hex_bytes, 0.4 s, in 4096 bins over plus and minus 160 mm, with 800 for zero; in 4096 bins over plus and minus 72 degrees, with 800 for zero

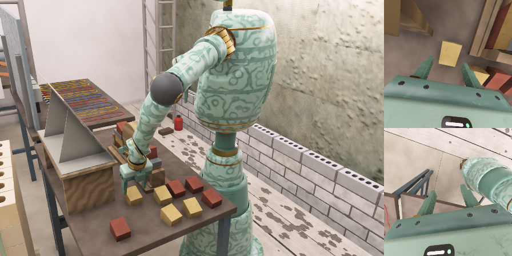R -51 619 1766, 1 100 -1, 89 -1 -45, 59. L -204 726 1050, -15 96 21, 83 1 56, 68. Base. Camera 800, 1 41 91, 100 -2 0

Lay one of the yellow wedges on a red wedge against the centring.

80080080080080080076D7D580D9807F680B7FD620800800800
